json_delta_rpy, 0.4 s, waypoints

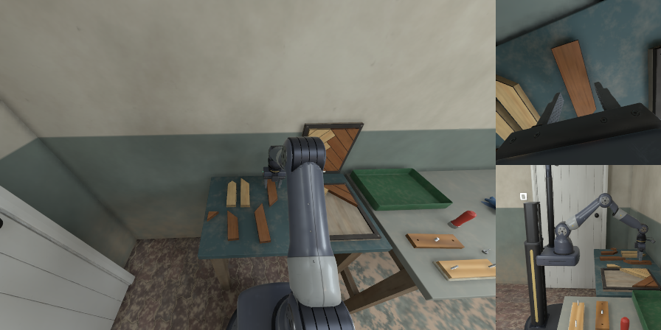R 629 -10 46, -1 0 -100, -4 -100 0, 63. Base. Camera 26 150 733, 75 -3 -66, -4 -100 0

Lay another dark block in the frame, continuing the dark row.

{"arm": {"position": {"x": -1.7, "y": -0.8, "z": -19.9}, "rotation": {"roll": 0.1, "pitch": 0.0, "yaw": -0.4}}, "base": {"forward": 0.0, "left": 0.1, "turn_left": 0.0}}
